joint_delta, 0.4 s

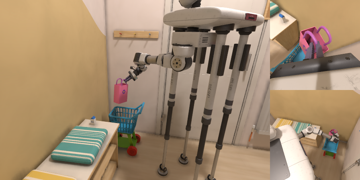R joints 75 88 115 64 129 90 -153, 237 -693 802, 70 -38 -60, -10 -89 44, 9. Torso joints 618. Camera 1020 661 1259, -52 -78 -33, -84 55 2

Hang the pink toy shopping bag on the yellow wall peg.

R503495503495503498498491 T541
